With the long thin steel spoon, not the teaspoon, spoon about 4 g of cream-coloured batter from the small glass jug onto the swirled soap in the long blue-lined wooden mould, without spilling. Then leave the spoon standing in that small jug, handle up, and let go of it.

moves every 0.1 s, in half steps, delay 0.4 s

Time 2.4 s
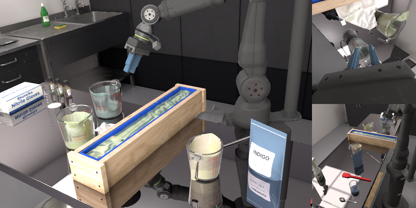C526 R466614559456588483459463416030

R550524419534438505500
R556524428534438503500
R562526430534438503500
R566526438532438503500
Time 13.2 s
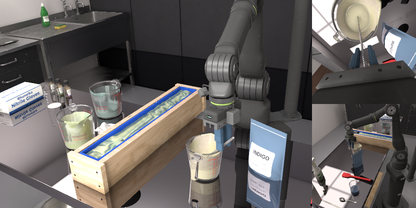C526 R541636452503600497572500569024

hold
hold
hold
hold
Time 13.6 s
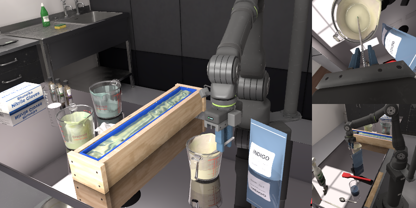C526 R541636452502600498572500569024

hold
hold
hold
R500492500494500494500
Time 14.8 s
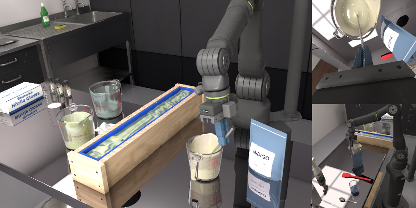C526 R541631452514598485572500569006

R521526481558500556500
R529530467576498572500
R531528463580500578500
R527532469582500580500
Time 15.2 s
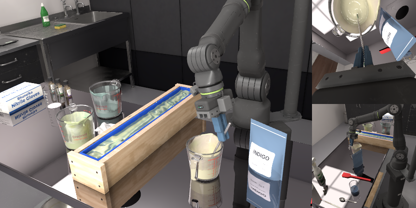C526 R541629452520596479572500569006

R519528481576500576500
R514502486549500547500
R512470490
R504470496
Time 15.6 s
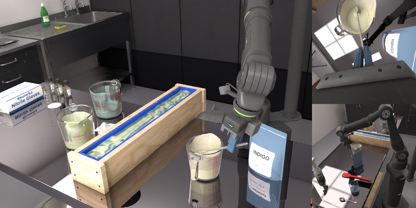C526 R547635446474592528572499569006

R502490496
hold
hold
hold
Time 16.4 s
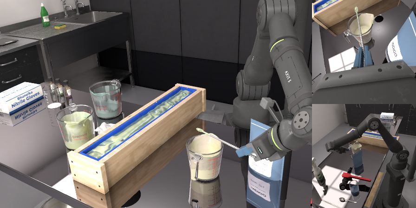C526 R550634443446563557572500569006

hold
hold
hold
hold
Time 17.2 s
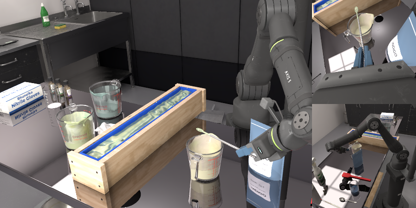C526 R550634443447563557572500569006

hold
hold
hold
R500490498492500494500
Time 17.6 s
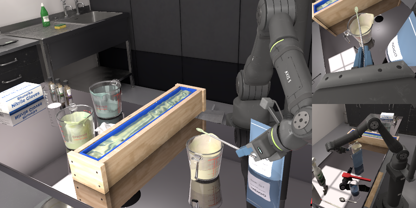C526 R550634443447563557572500569006

R502480498482500485500
R500466498469500475500
R498454500459500467500
R492446506451502461500
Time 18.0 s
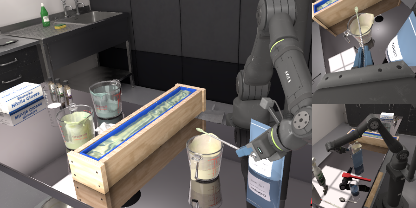C526 R550634443447563557572500569006

R490450512451502459500
R481458519451502457500
R477468523449500457500
R475488525451500457500
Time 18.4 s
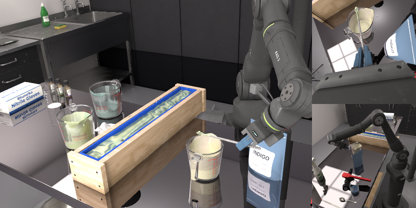C526 R550627442459581541573502569006

R473506527453500457500
R475530523463500463500
R481546519473500473500
R490548512484500486500
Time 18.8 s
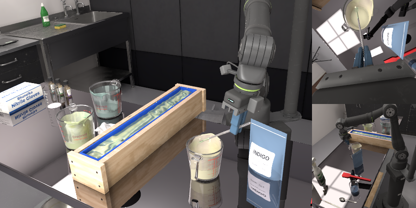C526 R547618446489599508574503567006

R496538508492500492500
R500522502496500496500
R500510500504500504500
R510516490531500529500
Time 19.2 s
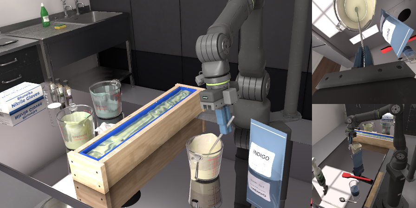C526 R542624451516597480575502566006

R521528479560500556500
R531530467576500574500
R533526463580500580500
R525530471582500580500
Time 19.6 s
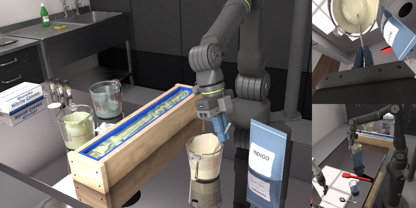C526 R541629452518596477575502566006

R517530480576500574500
R512498486545500545500
R512468488
R506470496
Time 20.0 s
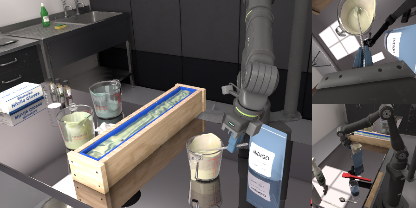C526 R547635446471592526573504568006

hold
R500498500
hold
hold
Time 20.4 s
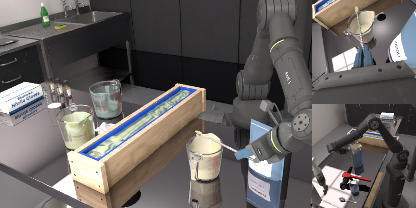C526 R550635443444563554572505569006

hold
hold
hold
hold
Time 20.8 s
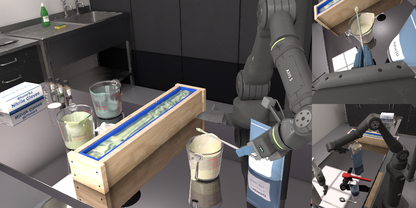C526 R550634443444563554572505569006

hold
hold
R492500506
R482500513
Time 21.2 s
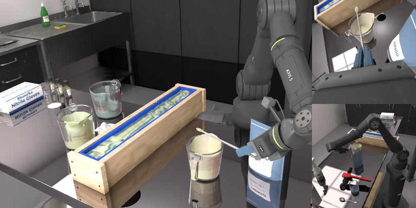C526 R550634443444563554572505569006

R473500523
R467500529
R463500531
R461500533
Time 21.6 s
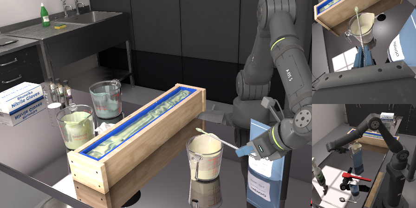C526 R550634443444563554572505569006

R459498535
R457498537
R459500535500500502500
R459500537
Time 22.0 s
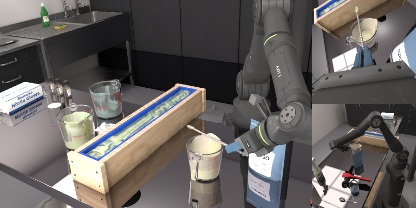C526 R543634449444563554572505569006

R459500537
R459498535
R461500533
R459500535
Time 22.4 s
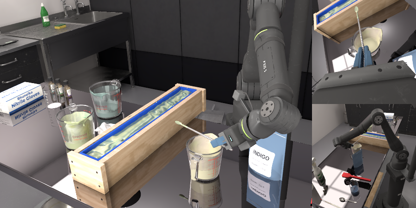C526 R534634456444563554572505569006

R457500535
R459500535
R461498535
R459500537
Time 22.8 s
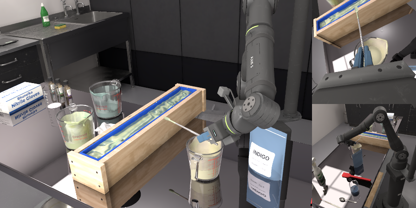C526 R525634464444562554572505569006

R459500535
R459500535
R463498533
R467500527
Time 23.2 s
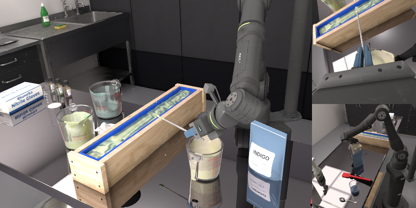C526 R516634472444562554572505569006

R475500521
R484498516
R490498508
hold
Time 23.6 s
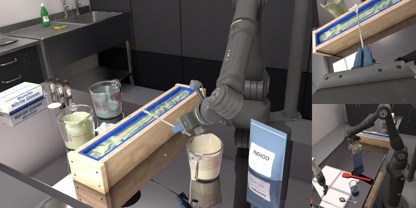C526 R507634479444562554572505569006

hold
R502500500
hold
hold
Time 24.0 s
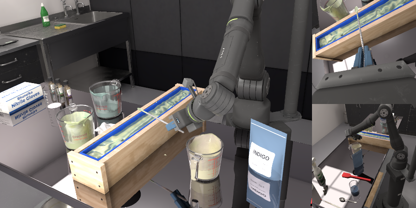C526 R503633483444562554572505569006

hold
hold
hold
hold
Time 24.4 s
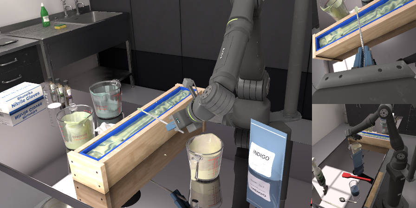C526 R503634483443562554572505569006

hold
hold
hold
hold
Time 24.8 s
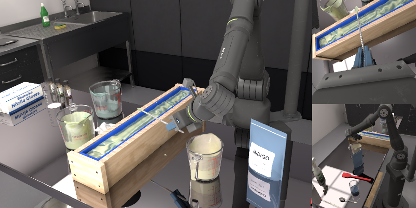C526 R503634483443562554572505569006

hold
hold
hold
hold
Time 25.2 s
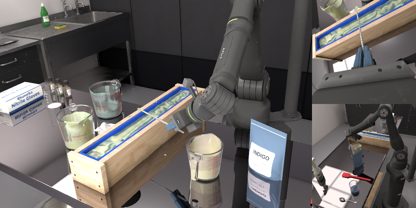C526 R503634483443562554572505569006

hold
hold
hold
hold
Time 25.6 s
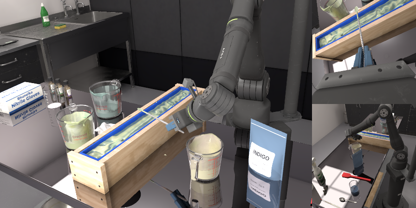C526 R503634483443562554572505569006

hold
hold
hold
hold
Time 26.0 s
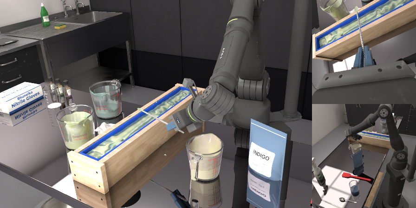C526 R503634483443562554572505569006

hold
hold
hold
hold
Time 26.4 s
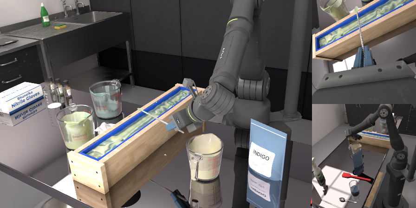C526 R503634483443562554572505569006

hold
hold
R502498498498500500500
R512494490496500496500
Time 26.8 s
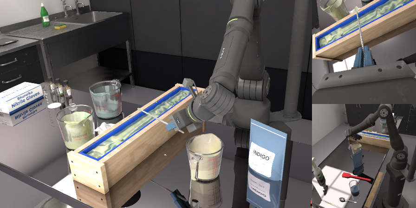C526 R503634483443562554572505569006

R527486477490500492500
R545474459484500486500
R562462446477500477500
R576456436471500473500
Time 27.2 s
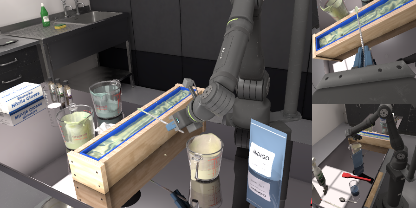C526 R503633482444563554572506569006

R582452430469500469500
R584450428467500467500
R580450430467500467500
R578452434467500467500
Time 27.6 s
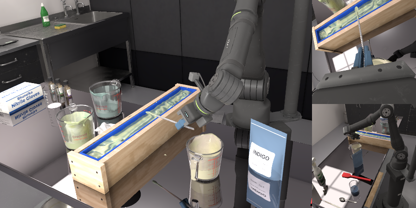C526 R512628474451574546573506569006

R572456440467500467500
R566466448463500465500
R551484459461500463500
R520520489461500461500
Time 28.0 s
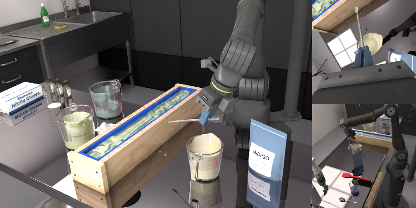C526 R530618460470592526574505567006

R490554512461500463500
R479568519469502471500
R486566516481502481500
R492556510488500490500
